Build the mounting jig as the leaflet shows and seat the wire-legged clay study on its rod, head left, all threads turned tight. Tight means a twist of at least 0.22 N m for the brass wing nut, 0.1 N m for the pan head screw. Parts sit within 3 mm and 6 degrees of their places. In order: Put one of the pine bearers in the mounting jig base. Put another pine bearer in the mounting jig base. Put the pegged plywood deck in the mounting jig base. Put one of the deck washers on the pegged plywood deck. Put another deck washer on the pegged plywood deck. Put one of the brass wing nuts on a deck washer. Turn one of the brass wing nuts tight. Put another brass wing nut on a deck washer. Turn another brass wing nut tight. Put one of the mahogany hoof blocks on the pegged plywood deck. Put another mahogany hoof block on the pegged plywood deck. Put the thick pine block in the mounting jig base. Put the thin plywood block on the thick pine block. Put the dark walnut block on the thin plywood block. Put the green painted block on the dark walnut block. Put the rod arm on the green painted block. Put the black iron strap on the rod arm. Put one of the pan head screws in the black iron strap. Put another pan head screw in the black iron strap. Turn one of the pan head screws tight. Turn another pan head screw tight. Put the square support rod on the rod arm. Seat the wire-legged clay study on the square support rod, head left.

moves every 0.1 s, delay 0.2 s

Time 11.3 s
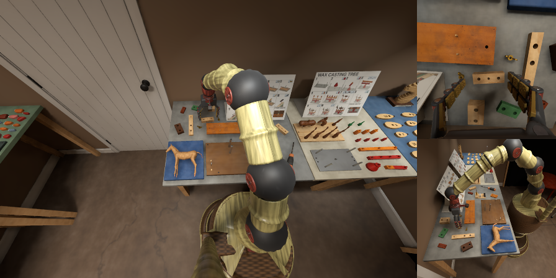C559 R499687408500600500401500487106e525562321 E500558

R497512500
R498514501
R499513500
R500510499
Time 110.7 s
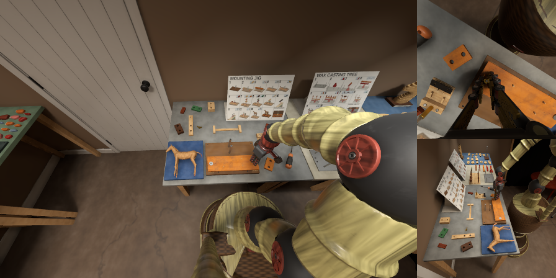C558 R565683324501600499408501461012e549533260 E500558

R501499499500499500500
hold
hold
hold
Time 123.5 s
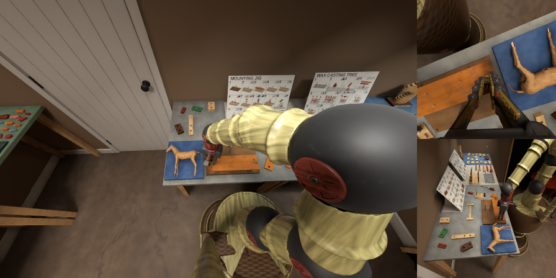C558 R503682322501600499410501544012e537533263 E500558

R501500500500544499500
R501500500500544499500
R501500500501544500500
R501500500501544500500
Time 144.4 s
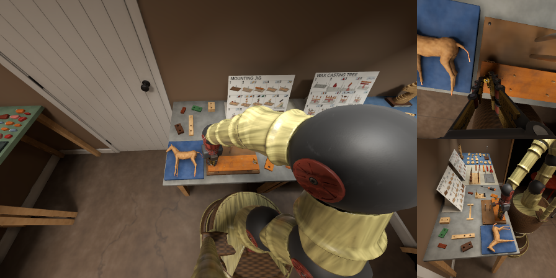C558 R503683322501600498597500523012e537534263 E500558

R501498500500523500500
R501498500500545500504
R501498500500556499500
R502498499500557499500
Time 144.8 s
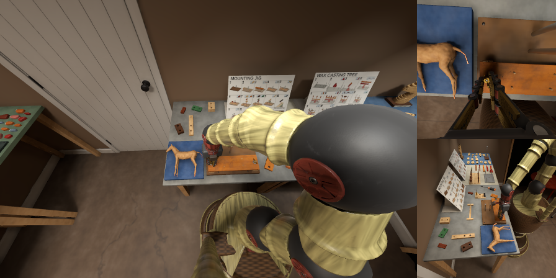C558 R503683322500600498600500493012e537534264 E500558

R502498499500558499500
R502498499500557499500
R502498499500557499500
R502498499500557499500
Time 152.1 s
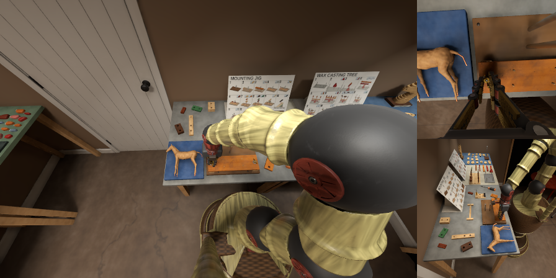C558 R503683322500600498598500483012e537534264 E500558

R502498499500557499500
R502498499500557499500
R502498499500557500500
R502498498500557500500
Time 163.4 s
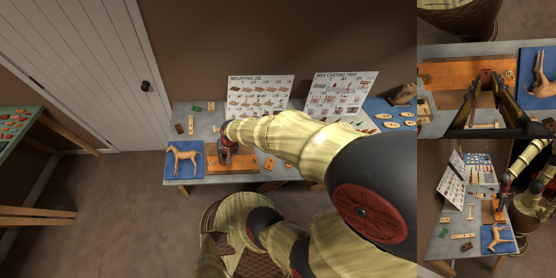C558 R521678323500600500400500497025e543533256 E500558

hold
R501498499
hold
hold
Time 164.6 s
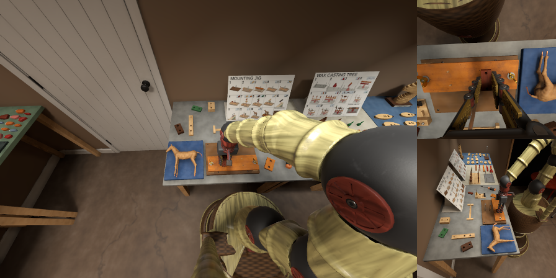C558 R521679323501600500400501497025e543533256 E500558

R501501499
R501503499
R501505499
R501505499
R501504499
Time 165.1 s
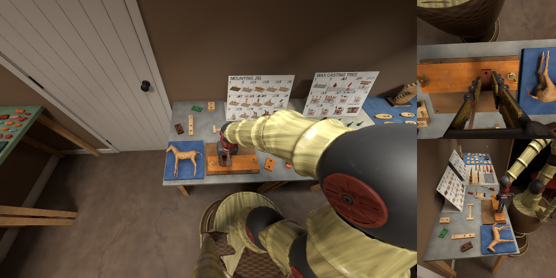C558 R521681323501600499400501497025e543533257 E500558

R501503499
R501502499
hold
hold
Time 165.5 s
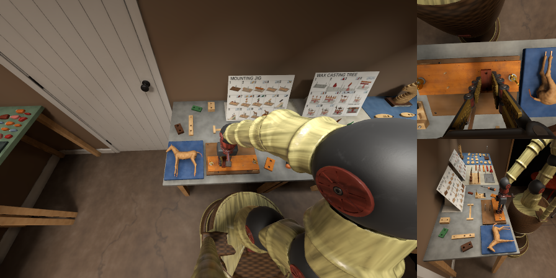C558 R521683323501600499400501497025e542534259 E500558

R501500499
R501501499500500500510
R501501499500500500509
hold
hold
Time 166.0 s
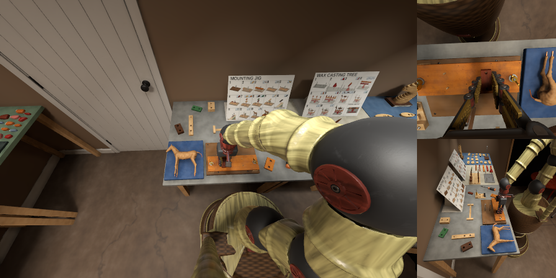C558 R521683323501600499400501497025e542534259 E500558

hold
R501498499
hold
hold
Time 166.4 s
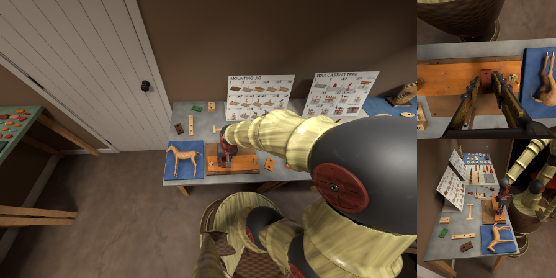C558 R521684323501600499400501497034e542534259 E500558

hold
R501489499
R502479500
R506466503500501500500
R512459508500502500500
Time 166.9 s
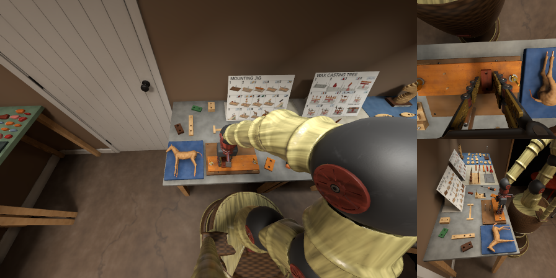C558 R521681323501600500400501497034e543533256 E500558

R522458518500504500500
R531464525500505500500
R538473532500506500500
R542481535500507499500
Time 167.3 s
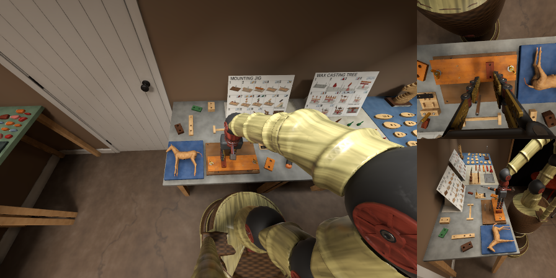C558 R527665328500600500400500501034e546530249 E500558

R544488536500508499500
R544492536500508499508
R545496537500507499500
R545499537500507499500
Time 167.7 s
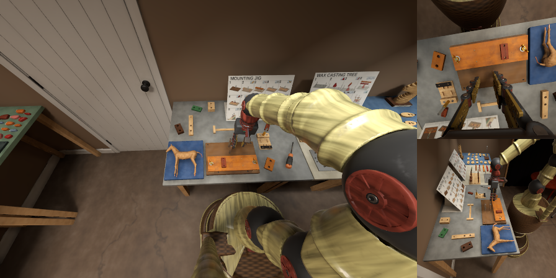C558 R545658344499600499401499512034e546530258 E500558

R545501537501508499500
R545502536501508498500
R545503536501508498500
R545505536501507499500
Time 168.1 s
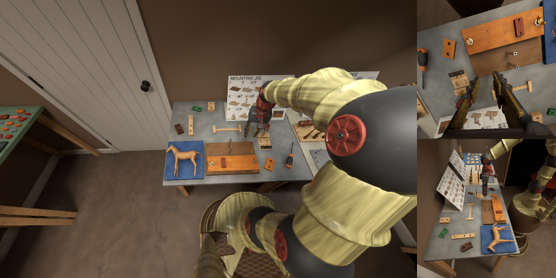C558 R563659359499600499403499522042e550533272 E500558

R545507537501507499500
R545509536501508499500
R543513535501508499500
R542518534501507499500
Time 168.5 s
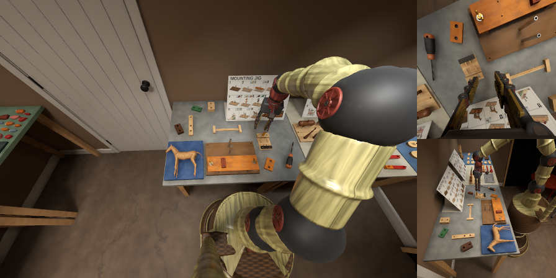C559 R579661373499600499405500531042e558538288 E500558

R539524533501506499500
R535530530501506499500
R528537523501505499500
R520540516502504499500
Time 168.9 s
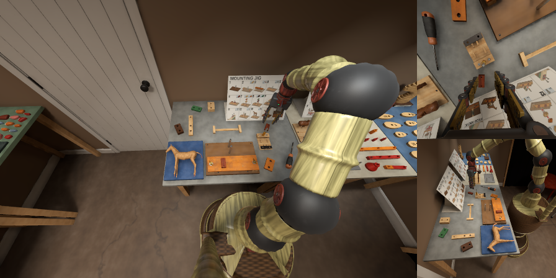C559 R595670386499600499408500540042e567548303 E500558

R511534508
R504524503
R500512500501500499500
R499505499
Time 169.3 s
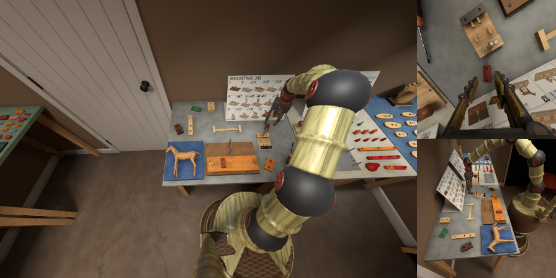C559 R602685392499600500410499545042e571556311 E500558

hold
hold
Re502500508
hold
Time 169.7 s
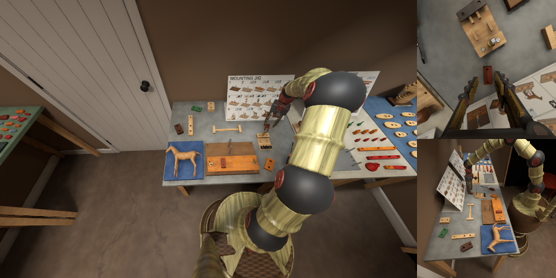C559 R603687392500600500410500545042e572557312 E500558

hold
R499503499
R498507499
R497513499
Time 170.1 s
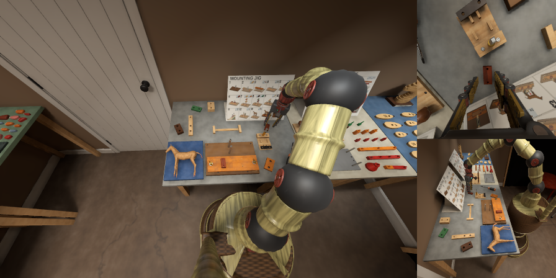C559 R603687392500600500410500545042e572556312 E500558

R497515499
R498514499
R499509499
R499504499
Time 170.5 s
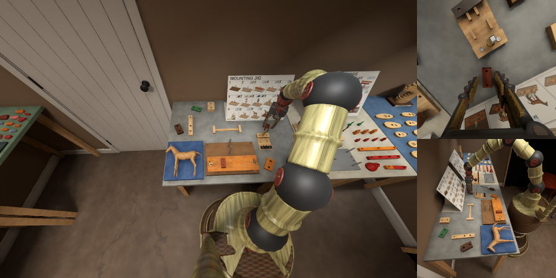C559 R602694392500600500410500544042e572559314 E500558

hold
hold
R499498499500500500474
hold
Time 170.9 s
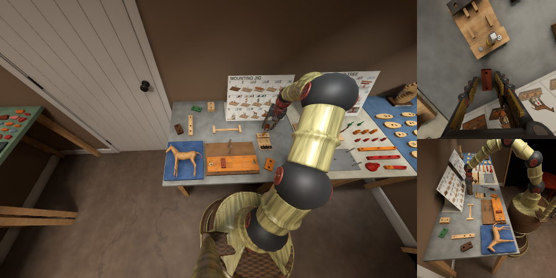C559 R602695392500600500410500545042e573560315 E500558

hold
hold
hold
hold
hold
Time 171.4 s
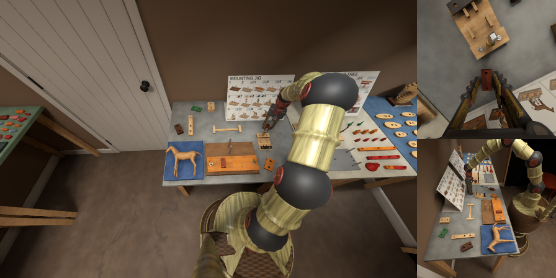C559 R602695392500600500410500544026e573560315 E500558

hold
hold
hold
hold
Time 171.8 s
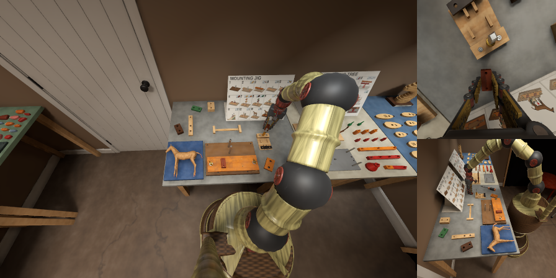C559 R602695392500600500410500545025e573560315 E500558

hold
hold
hold
R498498499
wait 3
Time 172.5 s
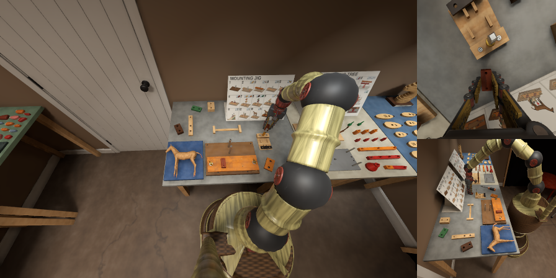C559 R601695392500600500410500544025e573560315 E500558

R499489498
R499477498
R497462496
R494454491500499500500
R488449485500497500500
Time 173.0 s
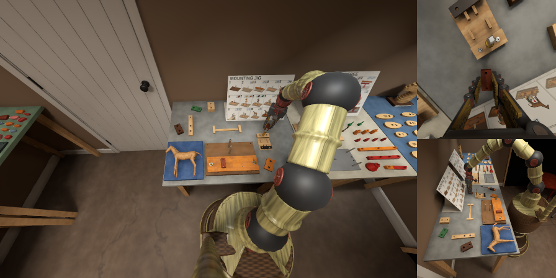C559 R601688392500600500410500544025e571556311 E500558

R482451477499495500500
R475459468499494500500
R469468462499493500500
R465479457499492500500
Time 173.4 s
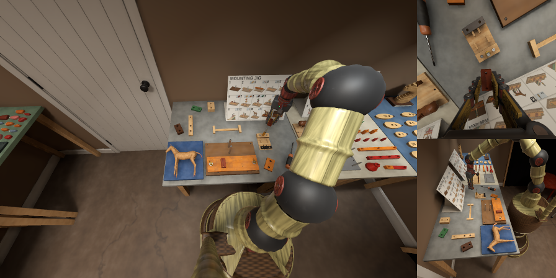C559 R595669383500600501408500539025e564544298 E500558

R464487455498491500500
R464495453498490501500
R464500454499490501500
R464503453499490501500e485488468
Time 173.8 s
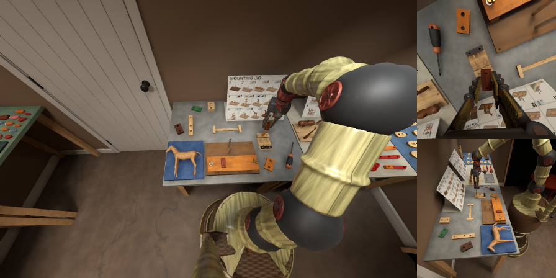C559 R581663366501600500404501527025e556535281 E500558

R464504453499491501500e486489468
R464504453499491501500e487492467
R464507453499491501500e489495467
R464509454499490501500e490497468
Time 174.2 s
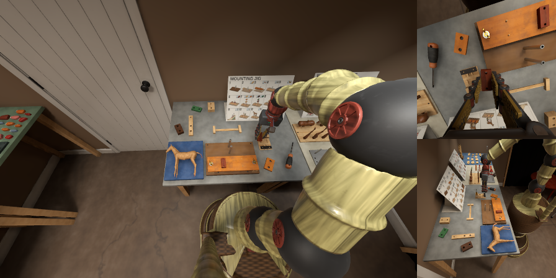C558 R566665347501600500401501514025e550532266 E500558

R465512455499491501500e493498472
R469519459499492501500e495500480
R474524465499493501500e497502491
R483524477499495501500e499503503
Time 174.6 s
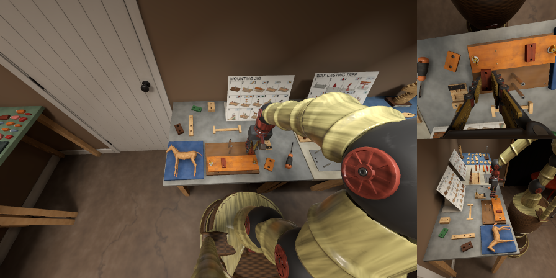C558 R553669332501600500400501503025e547530253 E500558

R492520489e500503510
R499512496e500502510
R501505498e500501505
Re500500501
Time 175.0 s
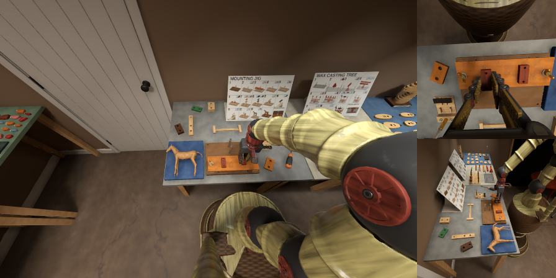C558 R547679324500600499400500497025e546531255 E500558

hold
hold
R500499499
hold
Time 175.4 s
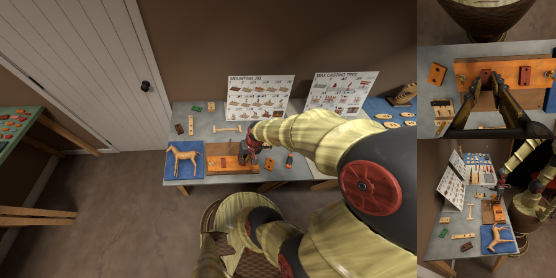C558 R547679324500600499400500497025e546531255 E500558

R501501499500499500500
R502502500
R502503500
R501503500
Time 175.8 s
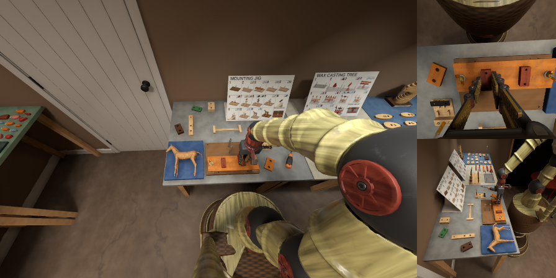C558 R547680324500600499400500497025e546531256 E500558

R501503499
R501503499
R501504499
R501504499
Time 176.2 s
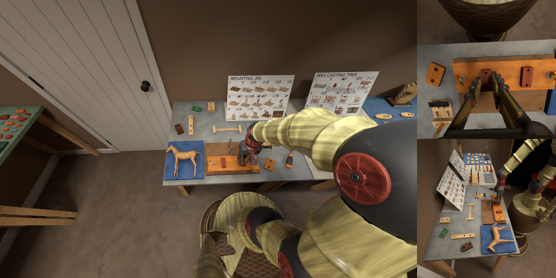C558 R547682324500600499400500496025e546532258 E500558

hold
hold
hold
hold
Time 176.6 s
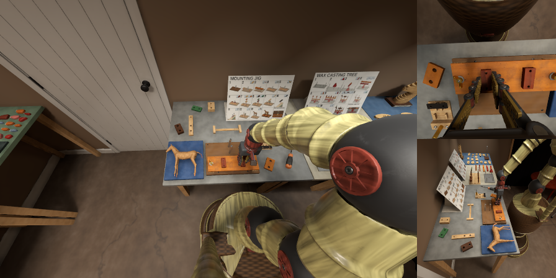C558 R547683324500600499400500496025e546532259 E500558

hold
R502499499
hold
hold
R501500499
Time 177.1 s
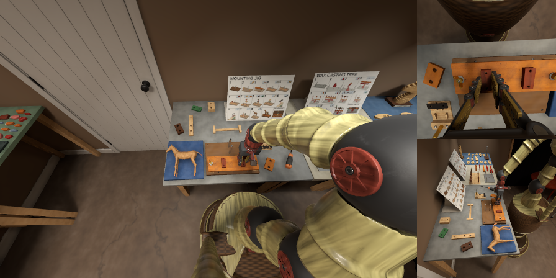C558 R547683324500600499400500496025e547532259 E500558

R501501499500499500510
R501501499500499500509
hold
hold
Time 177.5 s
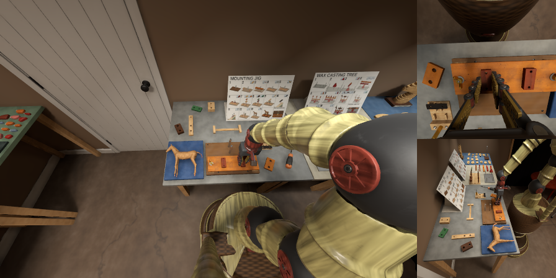C558 R547683324500600499400500496025e546532259 E500558

hold
hold
hold
hold
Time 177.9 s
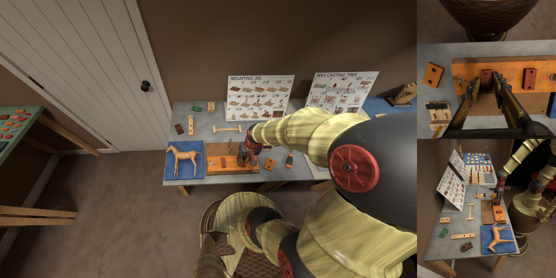C558 R547684324500600499400500496034e546532259 E500558

R501490499
R501480500
R499468506
R495462513
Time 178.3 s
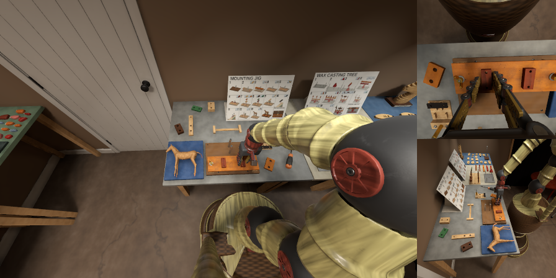C558 R547679324500600499400500496034e546531256 E500558

R490463526
R487469538
R484479546
R482487550500501501500
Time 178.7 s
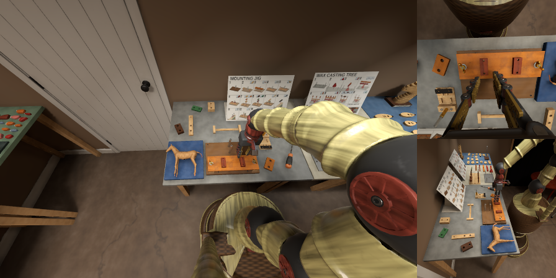C558 R543665337501600499400501496034e546530255 E500558

R482494550
R482497550
R482501549
R482503550501500500534
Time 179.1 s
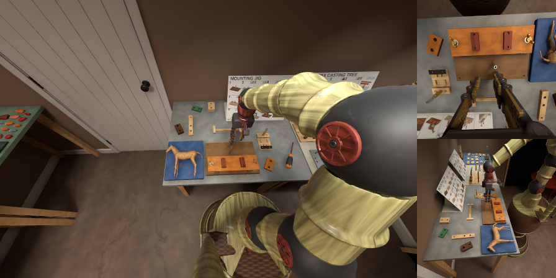C558 R536663355500600498400500497034e544532271 E500558

R482506550
R482507550
R482508549502500501500
R482508549
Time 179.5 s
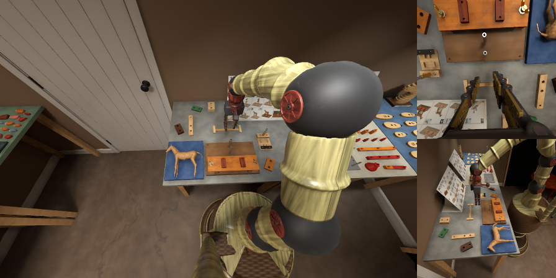C559 R528666378501600498400501497034e540538289 E500558

R482508549
R482507550
R482508550
R483508550
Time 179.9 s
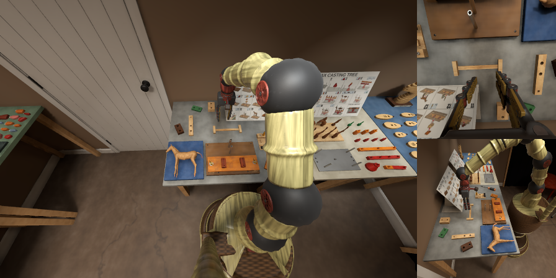C559 R521669396501600499400501497058e536547307 E500558

R483508550
R483508549502501501500
R482509549
R482510548
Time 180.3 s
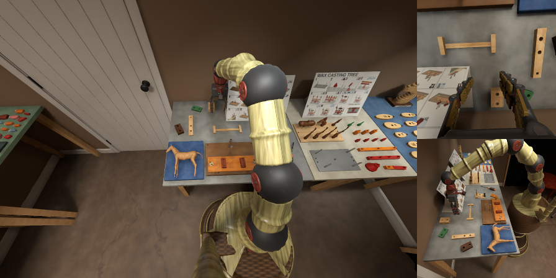C559 R513674419500600499400500498068e532560322 E500558

R484514545
R486517540
R491517526
R496514513
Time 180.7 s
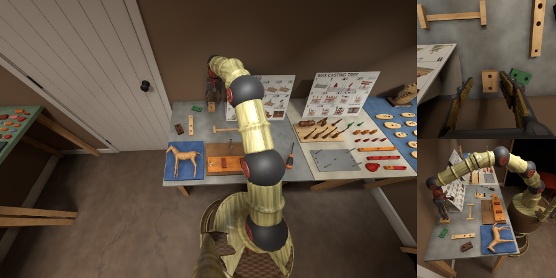C559 R507679436500600499400500498068e528579337 E500558

R500507504
R501501501
hold
hold
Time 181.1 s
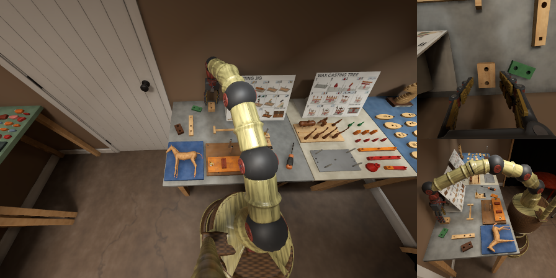C559 R505684440500600500400500498068e527584340 E500558

R501504499
R501509498
R501515498
R501516499500500500500
